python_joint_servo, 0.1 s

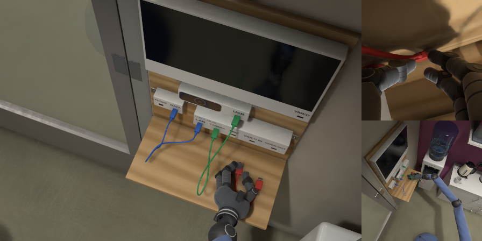R joints 78 11 -57 68 -54 -3 -1, 1032 259 24, 34 81 -47, -78 52 35, 14, tips 0 -20 176, 15 19 178, -15 15 178. Torso joints 382. Base. Camera 804 -199 1398, 4 43 -90, 100 -8 1
arm.servo_j([1.354, 0.188, -0.993, 1.183, -0.935, -0.056, -0.021])
arm.gripper.move(0.014)
arm.move_thumb(0.000, -0.020, 0.176)
arm.move_index(0.015, 0.019, 0.178)
arm.move_middle(-0.015, 0.015, 0.178)
torso.move(0.382)
base.move(0.000, 0.000, 0.000)

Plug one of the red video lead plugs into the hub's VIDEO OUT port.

arm.servo_j([1.352, 0.184, -0.995, 1.176, -0.939, -0.051, -0.020])
arm.gripper.move(0.016)
arm.move_thumb(0.000, -0.023, 0.177)
arm.move_middle(-0.015, 0.011, 0.179)
